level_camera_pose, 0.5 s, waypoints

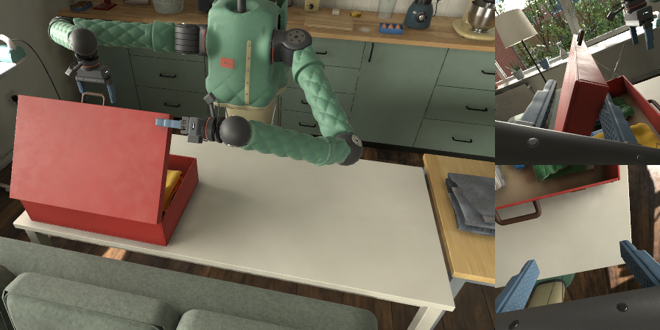R -543 667 1198, 0 100 0, -98 0 21, 100. L -232 571 882, -97 3 24, 21 58 79, 51. Base. Camera 1739, 0 64 77, 100 -1 0
R364667549500600500402500521100 L442643470403503524521558579051 B500500500

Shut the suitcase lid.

L445652483405509528526574562055
